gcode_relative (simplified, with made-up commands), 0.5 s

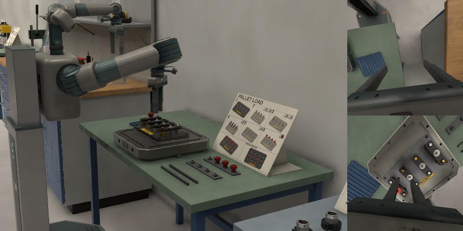R 486 -191 177, 0 0 -100, -79 -61 0, 38. L 540 468 393, 0 0 -100, 0 100 0, 128. Base. Camera -513 -2217 703, 46 86 -24, 88 -47 0

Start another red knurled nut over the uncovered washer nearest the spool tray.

T1 G91 G1 X11.2 Y-50.0 Z-1.8 A0.1 B-0.2 C20.2 S38.1
